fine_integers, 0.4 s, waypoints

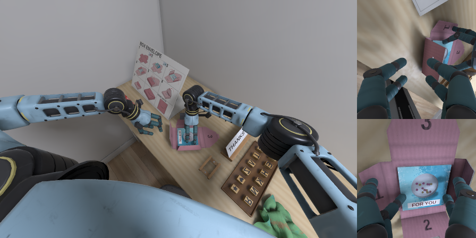R 433 64 32, -16 -5 -99, -93 -34 17, 112, tips 18 -74 128, 19 71 129, -19 59 132, -19 -28 134. L 358 216 99, 19 -42 -89, 37 -81 46, 34, tips 19 26 131, 19 -25 131, -19 -25 131, -19 26 131. Base. Camera 120 24 586, 54 18 -82, 31 -95 0
43325,6438,3152,24607,-17223,-1554,11170,1841,-7397,12784,1857,7083,12917,-1857,5894,13160,-1857,-2824,13399,35827,21565,9860,26145,5633,1417,3435,1853,2559,13122,1857,-2495,13133,-1857,-2545,13094,-1857,2551,13137,0,0,0

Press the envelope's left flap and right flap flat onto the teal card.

43285,6373,2746,24502,-17132,-1559,11170,1843,-7406,12785,1857,7158,12860,-1857,5862,13169,-1857,-3318,13453,35885,21593,9830,26144,5637,1408,3454,1853,2584,13116,1857,-2493,13139,-1857,-2613,13148,-1857,2578,13120,0,-8,-3
